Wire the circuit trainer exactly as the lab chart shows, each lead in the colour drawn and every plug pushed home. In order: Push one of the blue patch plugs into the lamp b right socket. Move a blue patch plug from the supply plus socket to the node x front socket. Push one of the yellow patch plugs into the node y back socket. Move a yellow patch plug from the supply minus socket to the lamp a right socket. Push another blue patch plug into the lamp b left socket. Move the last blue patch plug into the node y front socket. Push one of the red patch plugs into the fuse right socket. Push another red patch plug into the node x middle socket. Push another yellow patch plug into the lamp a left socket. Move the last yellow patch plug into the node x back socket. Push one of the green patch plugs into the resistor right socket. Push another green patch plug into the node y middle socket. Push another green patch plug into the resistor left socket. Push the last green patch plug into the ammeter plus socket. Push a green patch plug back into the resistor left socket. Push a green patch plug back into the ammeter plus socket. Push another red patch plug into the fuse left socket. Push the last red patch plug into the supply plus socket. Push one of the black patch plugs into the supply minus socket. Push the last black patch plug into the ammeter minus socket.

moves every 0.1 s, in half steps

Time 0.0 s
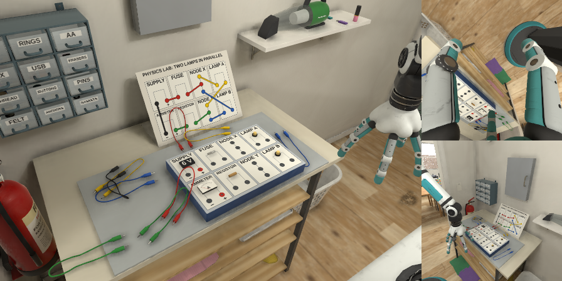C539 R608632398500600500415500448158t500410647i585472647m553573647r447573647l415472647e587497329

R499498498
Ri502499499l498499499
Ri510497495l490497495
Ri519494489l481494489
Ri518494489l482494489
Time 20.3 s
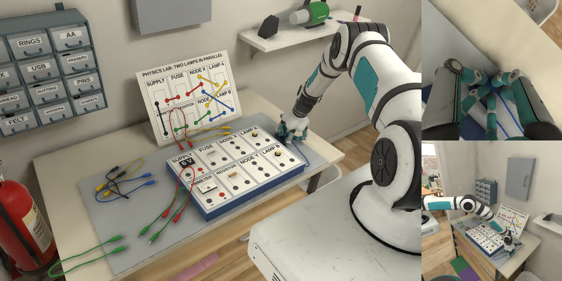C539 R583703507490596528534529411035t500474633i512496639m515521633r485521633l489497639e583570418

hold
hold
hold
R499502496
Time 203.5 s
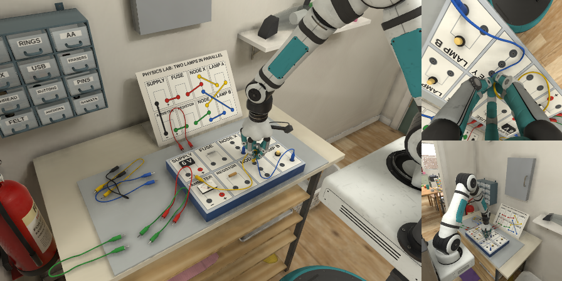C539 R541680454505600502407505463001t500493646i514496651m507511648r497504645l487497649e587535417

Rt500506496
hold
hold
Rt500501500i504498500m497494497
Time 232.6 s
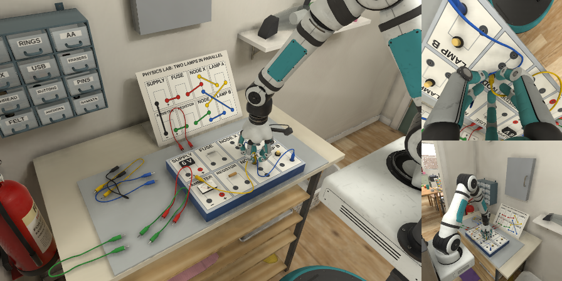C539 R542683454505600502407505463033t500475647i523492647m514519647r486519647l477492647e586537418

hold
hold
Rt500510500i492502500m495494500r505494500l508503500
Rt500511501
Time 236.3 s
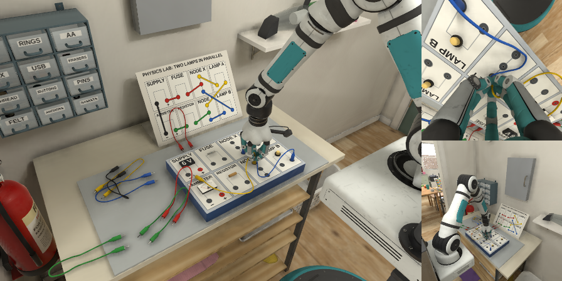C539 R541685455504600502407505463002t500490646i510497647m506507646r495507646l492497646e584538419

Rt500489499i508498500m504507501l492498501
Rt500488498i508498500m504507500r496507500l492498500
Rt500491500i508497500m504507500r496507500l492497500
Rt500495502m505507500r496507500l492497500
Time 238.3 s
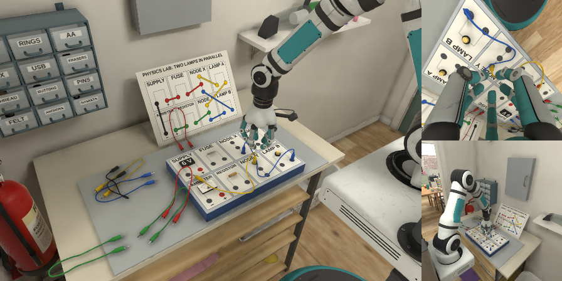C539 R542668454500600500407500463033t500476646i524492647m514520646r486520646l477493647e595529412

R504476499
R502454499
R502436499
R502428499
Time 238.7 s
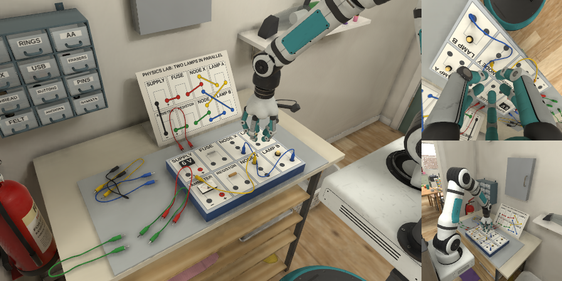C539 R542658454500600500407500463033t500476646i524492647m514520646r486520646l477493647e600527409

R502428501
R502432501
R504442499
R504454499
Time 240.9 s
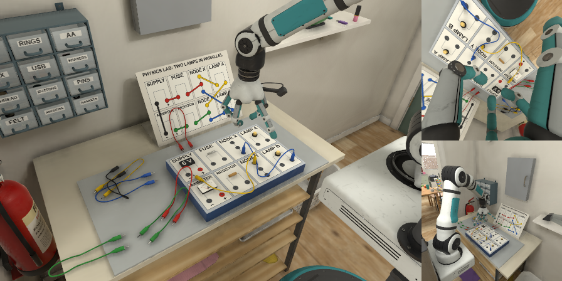C539 R528643448500600500407500463036t500474632i611464631m515521633r485521633l389464631e601525403

Ri484505512l516505512
Ri483505511l517505511
Ri483506509l517506510
Ri482506508l518506508
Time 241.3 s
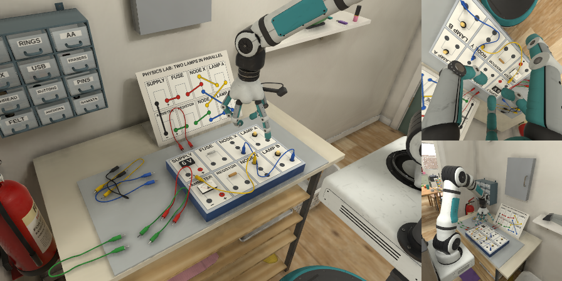C539 R528643448500600500407500463036t500474632i590471644m515521633r485521633l409471644e601525403

Ri482506507l518506507
Ri481506506l519506506
Ri481506504l519506505
Ri481506503l519506503
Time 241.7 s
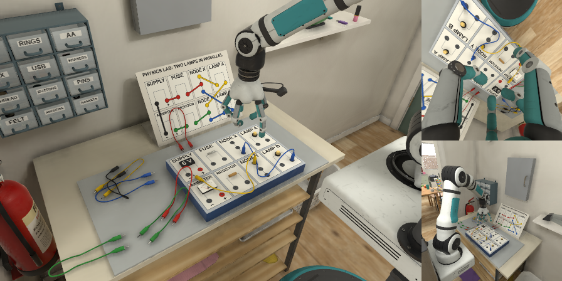C539 R528643448500600500407500463036t500474632i571477651m515521633r485521633l429477651e601525403

Ri481506502l519506502
Ri481506501l519506501
R499498498500498500500t500499500i483506499l516505500
R478498487498482499500i487504499l512504499
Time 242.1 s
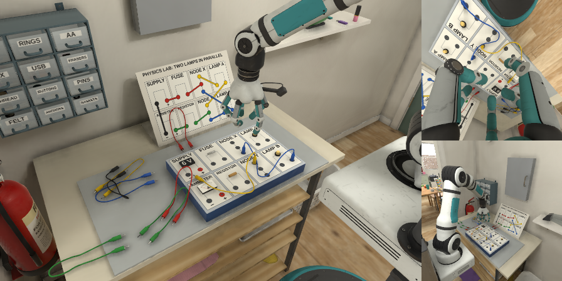C539 R527643448500600500408500461036t500474633i546485652m515521633r485521633l453485653e601525403

R452498476495464497500i491503498l508503498
R436500472493446496500i493502497l506502498
R434498471491434496500i494502497l506502498
R438498471489430497500i495502497l505502497
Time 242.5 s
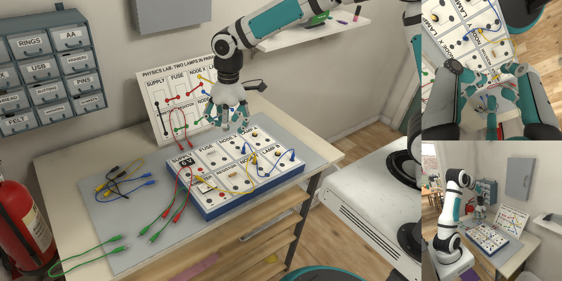C539 R515643443504600496427500431036t500474633i538488649m515521633r485521633l460487651e592529405

R443500472489430497500i495502497l505502497
R445508474487430499500l505501497
R450514476485432500500l504501498
R455522479485432500500
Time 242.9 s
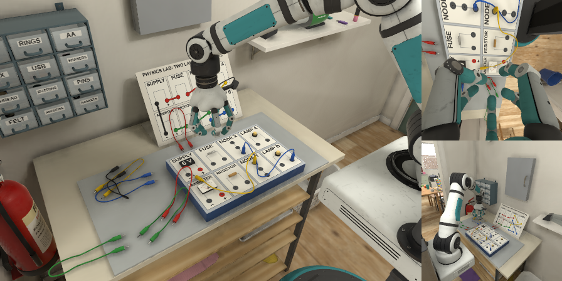C539 R502645436511599489477492403036t500474633i533489647m515521633r485521633l466489647e581536407

R459530480484430502500
R466542482483430505500
R473552487483432505500
R483562492483432505500
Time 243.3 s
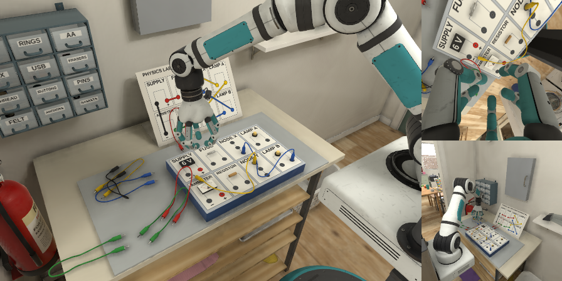C539 R495655433516597483528480406036t500474633i533490647m515521633r485521633l467489647e570545410

R490568494481432505500
R495574497481438507500
R500578500483450507500
R504570501491470505500
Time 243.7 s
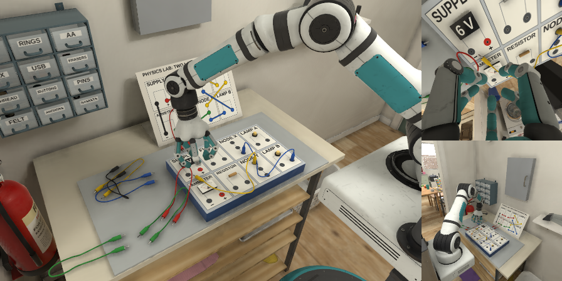C539 R493672433520595478564470429036t500474633i533490647m515521633r485521633l467489647e562556413

R504554499
R504528499
R504508499
hold
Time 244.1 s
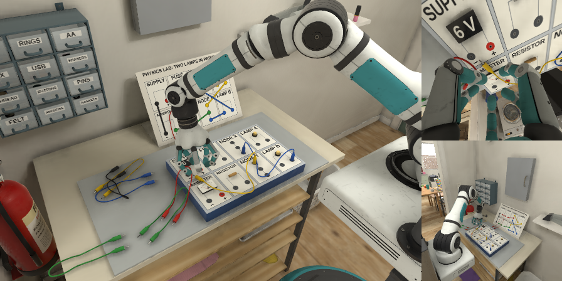C539 R494677432520596479565471430036t500474633i533490647m515521633r485521633l467489647e559559414

R502498499
R502500499
R504512499500498500500
R504524499500496500500
R503528497500496500500
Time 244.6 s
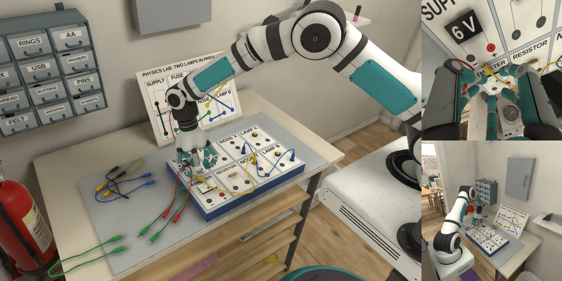C539 R494680432521596479566470431036t500474633i533490647m515521633r485521633l467489647e558561415

R503524497501496502500
R504512499
hold
R502498499500500500500
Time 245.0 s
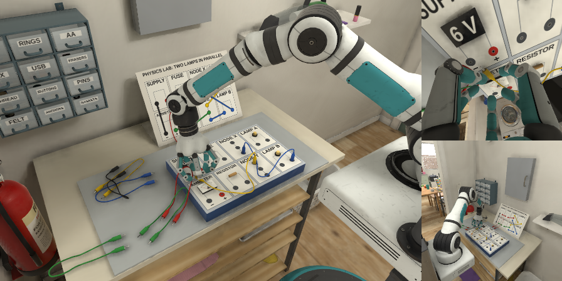C539 R494684432520596479567471432036t500474633i533490647m515521633r485521633l467489647e557562415

R502498499
hold
hold
R504502499500502500500
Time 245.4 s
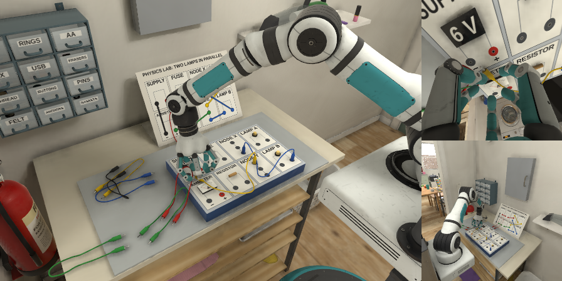C539 R494684432521596479567471432036t500474633i533490647m515521633r485521633l467489647e557563415

R504504499
R504502499500502500500
R502498499
hold
hold
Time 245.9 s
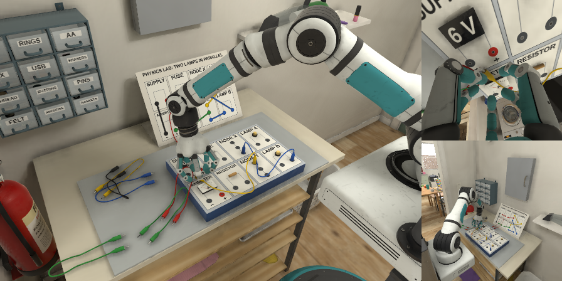C539 R494685432520596479566471431036t500474633i533490647m515521633r485521633l467489647e557563415

Ri498500500l502501500
hold
Ri496501499l504501499
Ri496501499l504501499
Ri496501499l504501499
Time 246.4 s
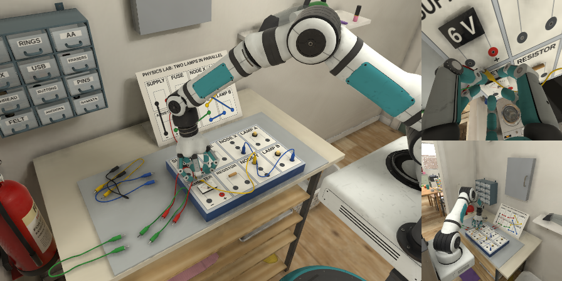C539 R494685432520596479566471431036t500474633i530490646m515521633r485521633l470490646e557563415

Ri496501499l504501499
Ri496501499l504501499
Ri496501499l504501499
Ri496501498l504501499
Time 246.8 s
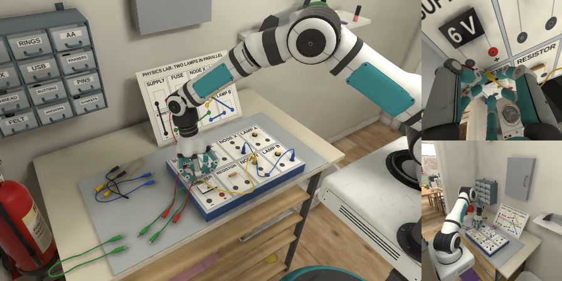C539 R494685432520596479566471431036t500474633i526491645m515521633r485521633l474491646e557563415

Ri496502498l504501498
Ri496502498l504501498
Ri496502498l504501498
Rl504501498
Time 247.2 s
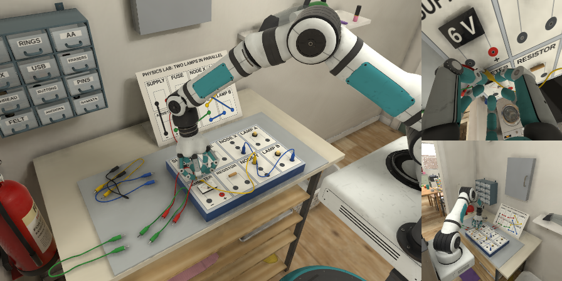C539 R494685432520596479566471431036t500474633i521493643m515521633r485521633l478493644e557563415

Ri497501499
R502504499l503501499
R502514499i498501499l503501498
R504520499i498501499
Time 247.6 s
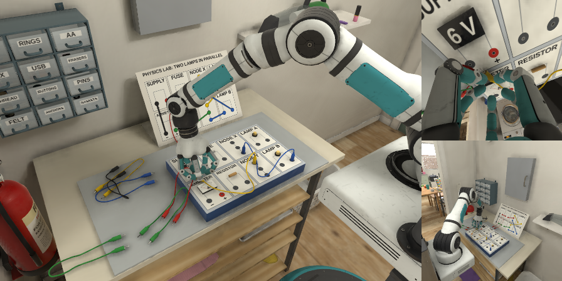C539 R494686432521596479566471431036t500474633i519494642m515521633r485521633l482494642e556564415

R504518499i498501499l503501498
R502514499i498500499
R502510499i498500499
R502506499i498500499l502501500
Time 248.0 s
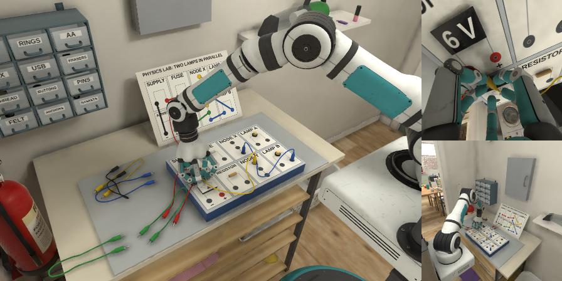C539 R494690432521596479566471431036t500474632i517495641m515521633r485521633l484495640e555566416

hold
Ri498501500l502501500
R504502499l502501499
Ri498501500l503501499
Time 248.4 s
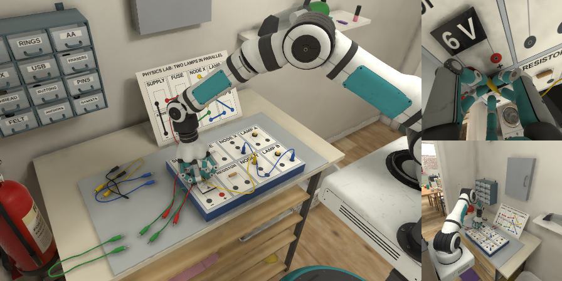C539 R494690432520596479566471431035t500475632i515495640m515521633r485521633l486496640e555566416

Ri498501499
R504502499i497500498l502501499
Rl503501499
Rl503501498
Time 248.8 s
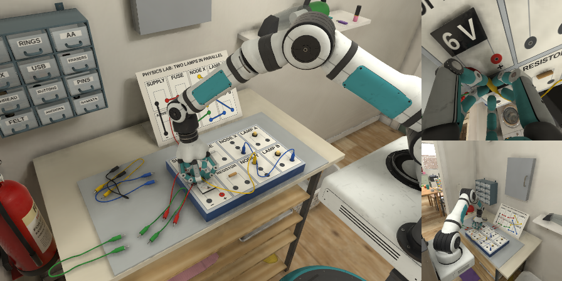C539 R494690432520596479566471431035t500476631i514496640m515521633r485521633l488497640e555566416

Rt500499502i498500499l503500498
hold
R503502497
hold
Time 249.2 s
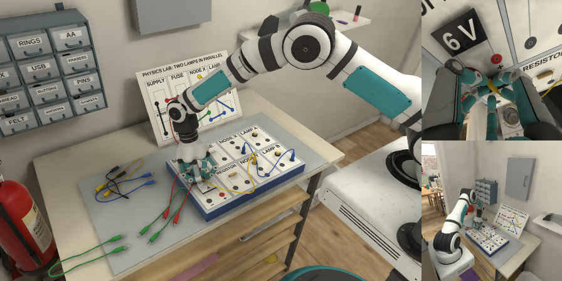C539 R493691432520596479566471431035t500476631i514496640m515521633r485521633l489497639e555566416

hold
R506502498
hold
R505504496
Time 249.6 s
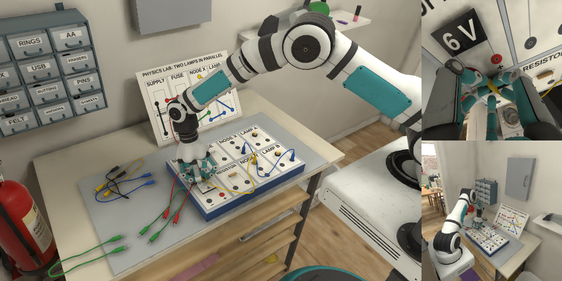C539 R493691432520596479566471431035t500476631i514496640m515521633r485521633l489497639e555566416

R505508496
hold
R505508496
R505508496
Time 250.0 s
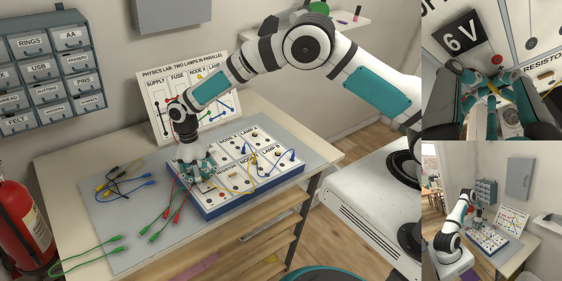C539 R493691433520596480567472431034t500477630i514497640m515521633r485521633l489497638e555567416

hold
hold
hold
Ri492501500l508502500
Ri490502496l511502495
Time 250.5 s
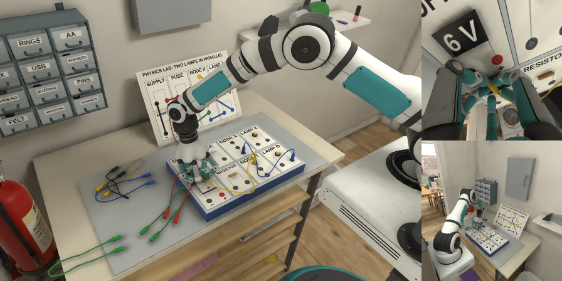C539 R493691433520596480567472431034t500478630i514497641m515521633r485521633l490498640e555567416

Ri490502496
R507508496i490502495
hold
Ri490501495
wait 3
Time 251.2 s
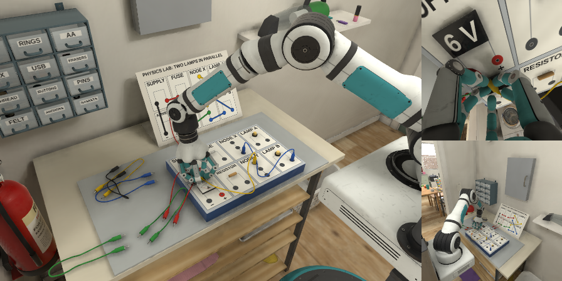C539 R493691433520596480567472431034t500478630i513497641m515521633r485521633l490499640e555567416

R506492498
R501480502
R488480516498502501500
R477490529498504501500
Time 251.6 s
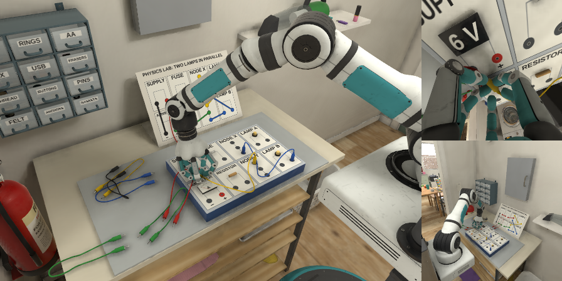C539 R492688434520596479566471431035t500475633i514497642m515521633r485521633l491499640e555567416

R482508526
R492520510
R500514500
hold
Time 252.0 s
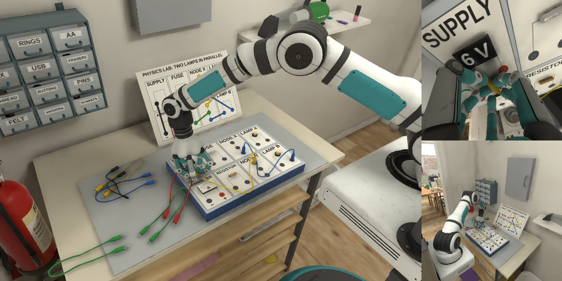C539 R489691437520595478565470430035t500476631i514498642m515521633r485521633l490500639e554572418

hold
Ri508498500l492498500
Ri507497500l493497500
Ri507496499l493496500
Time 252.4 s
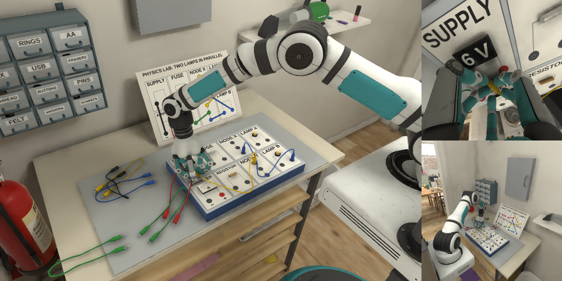C539 R489691437520596478565471430034t500476631i517497641m515521633r485521633l487499639e554572418

Ri507496499l493496499
Ri507496499l493497499
Ri507498499l492498500
Ri509498499l490498501
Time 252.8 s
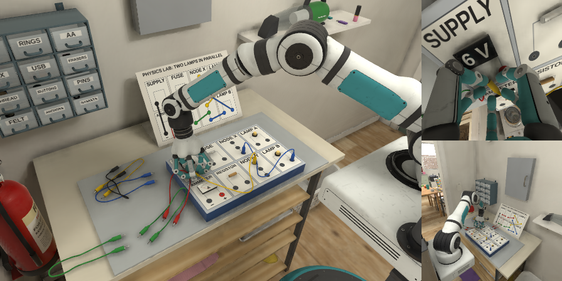C539 R489691437520596478565471430034t500477631i525493640m515521633r485521633l479495638e554572418

Ri510498500l489497502
Ri509498501l489497502
Rl489496502
Ri505498501l491497502
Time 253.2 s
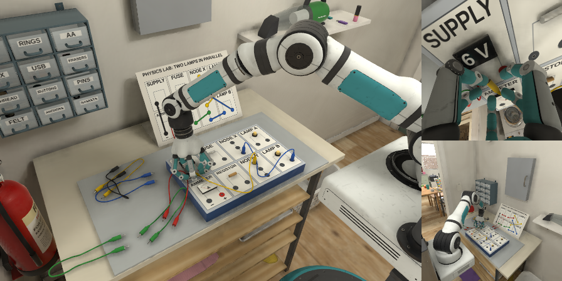C539 R489691437520596478565471430035t500476632i533492639m515521633r485521633l472493638e554572418

Ri506498502
Ri508497502
Rt500499501i508496503
R504490499i509496503
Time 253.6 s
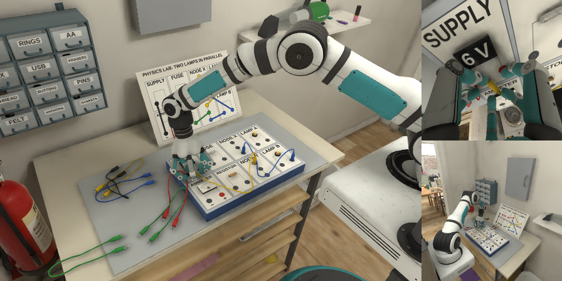C539 R489691437520596478565471430035t500476632i536491640m515521633r485521633l469492638e554572418

R504470499
R502454499i501499501
R502450499i494501502l500499503
R504462499i493501503l504500503
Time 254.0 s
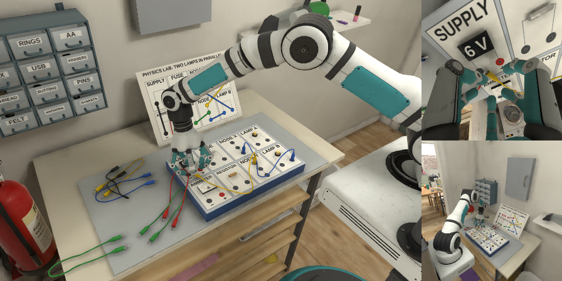C539 R489683437520596478565471430035t500475633i541488643m515521633r485521633l464491640e556567418

R504480499i492501503l506500503
Rl504500503
Ri496501501l501499503
Rl499499503
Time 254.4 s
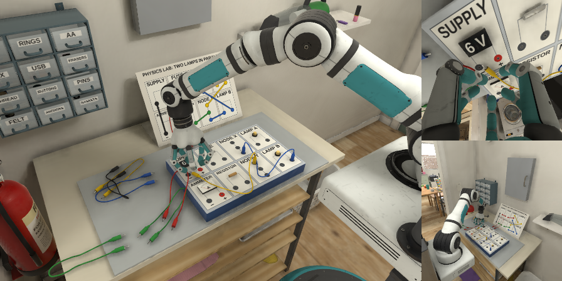C539 R489681437520596478565470430035t500475633i534489646m515521633r485521633l468490644e556566417

R503500497511500509500
R505500496527500524500
R507502494531500531500i500500501
R505510496526500526500
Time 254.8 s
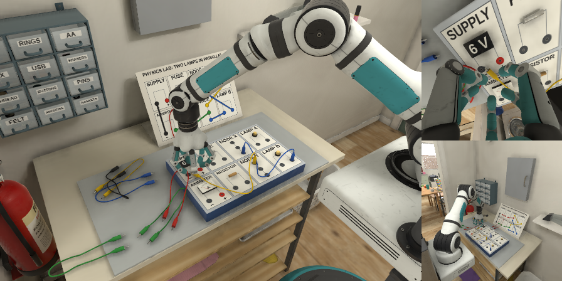C539 R489682437507600493568490427035t500475633i533489646m515521633r485521633l467489647e561556413

R504514499516500514500
hold
hold
R502496499501500502500
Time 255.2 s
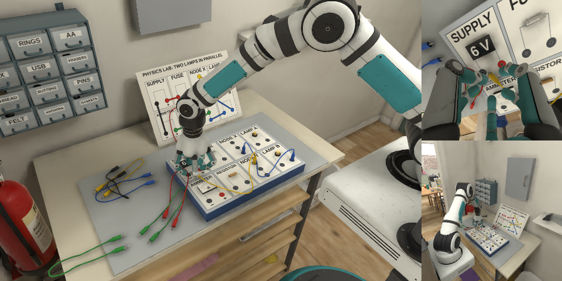C539 R489684437501600500568499427035t500475633i533489647m515521633r485521633l467489647e562554411

hold
hold
R510504497500490500500
R513508496500482500500
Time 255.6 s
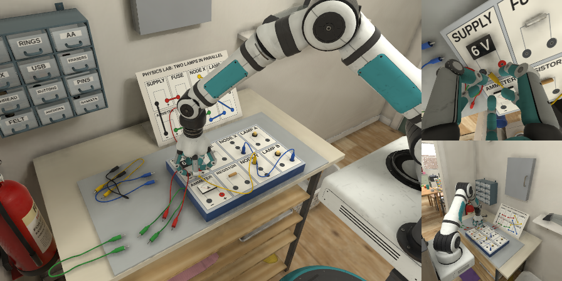C539 R490684437500600500570500429035t500475633i533489647m515521633r485521633l467489647e562554411

R512504499500486500500
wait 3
Ri498500500l502500500
hold
Ri496501499l504501499
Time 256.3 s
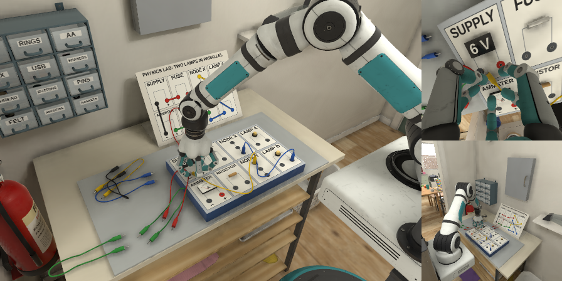C539 R491685437500600500574500433035t500475633i532489647m515521633r485521633l469489647e562554411

Ri496502499l504501499
Rl504501499
Ri496501499l504501499
Ri496501499l504502499
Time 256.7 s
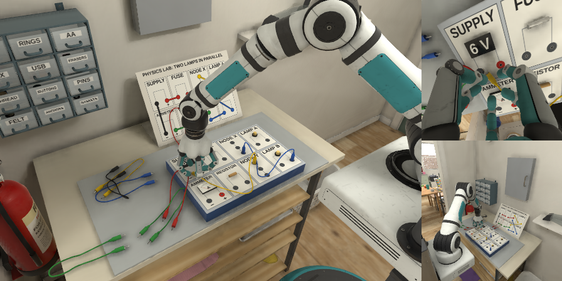C539 R491685437500600500574500433035t500475633i528491646m515521633r485521633l473491645e562554411

Ri496501499l504502499
Ri496501499l504502498
Ri496501498l504501498
Ri496501498l504501498
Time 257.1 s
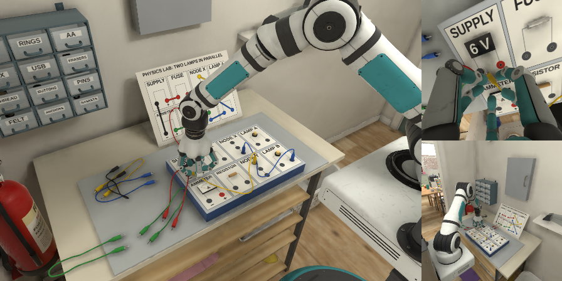C539 R491685437500600500574500433035t500475633i523492644m515521633r485521633l477493644e562554411

Ri496501498l504501498
R502500499i497501499
R502508499i497501499l503501499
R502516499i497501499
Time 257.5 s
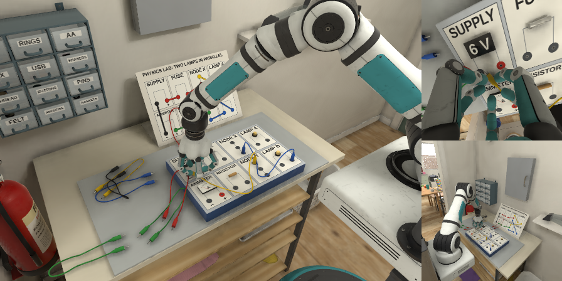C539 R491686437500600500574500433035t500475633i520493643m515521633r485521633l481494642e562554411

R502520499i497501499l502501499
R504518499i497501498l502501499
R504512499l502501499
R504506499i497501498l502501499
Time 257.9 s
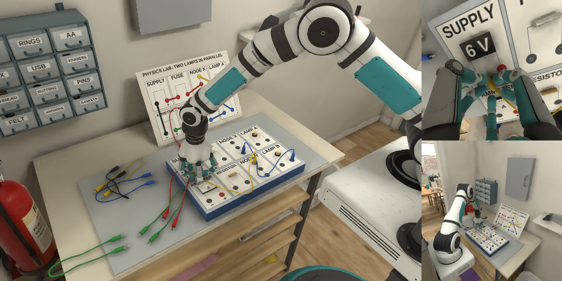C539 R491690437500600500574500433035t500475633i517494641m515521633r485521633l483495641e560556412

R502502499l502501499
R502502499i498501499
Ri498501499l502500499
hold
R502498499i498501499l502500500
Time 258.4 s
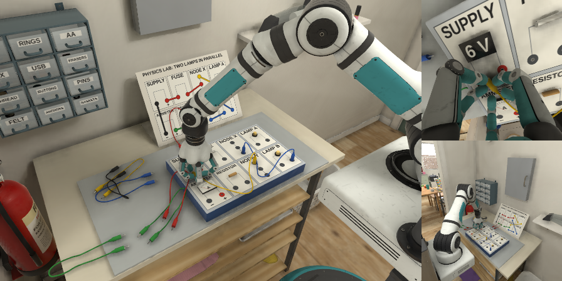C539 R491691437500600500574500433035t500475633i514495640m515521633r485521633l485495640e560557412

hold
R504500499i498501500l502501500
R504500499i498501500l502501499
Ri498501499l502501499
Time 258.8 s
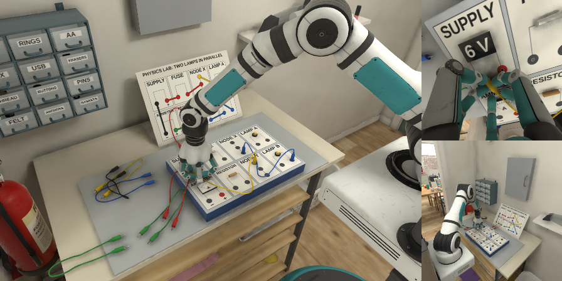C539 R491691437500600500574500433035t500475633i513496640m515521633r485521633l487496640e560557412

Ri497501499l503501498
R502500499i497501498
hold
Ri498500499
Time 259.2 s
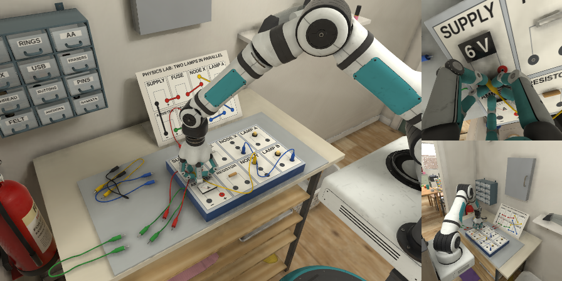C539 R491691437500600500574500433035t500475633i512497639m515521633r485521633l487496639e560557412

Ri499500500
Rl502500499
hold
hold
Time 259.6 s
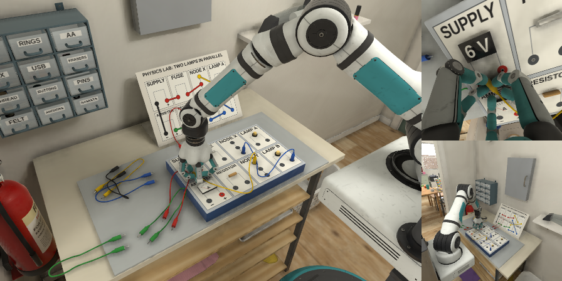C539 R491691437500600500574500433035t500475633i512497640m515521633r485521633l487496639e560557412

hold
R502500499
R502504499
hold
R504504499t500499501
